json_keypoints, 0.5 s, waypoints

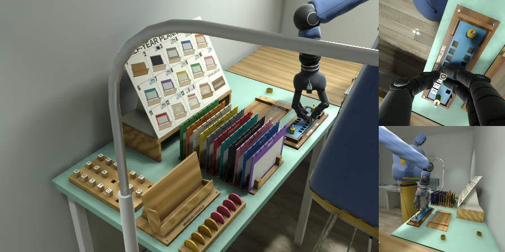R 453 -463 64, -12 -8 -99, 91 40 -15, 6, tips 0 -16 176, 15 12 177, -15 14 178. Base. Camera -74 765 856, 56 -61 -56, -74 -67 0
{"arm": {"points": [467.5, -452.8, 182.8, 440.9, -467.7, 66.1, 464.2, -457.5, 62.3], "thumb": [0.0, -15.6, 175.7], "index": [15.2, 11.6, 176.9], "middle": [-15.2, 13.7, 177.8]}, "base": [0.0, 0.0, 0.000]}

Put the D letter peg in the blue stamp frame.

{"arm": {"points": [466.7, -453.6, 175.3, 442.8, -467.3, 58.0, 460.9, -459.3, 55.1], "thumb": [0.0, -13.3, 174.5], "index": [15.2, 10.6, 176.2], "middle": [-15.2, 8.9, 176.0]}, "base": [0.1, 0.0, 0.000]}
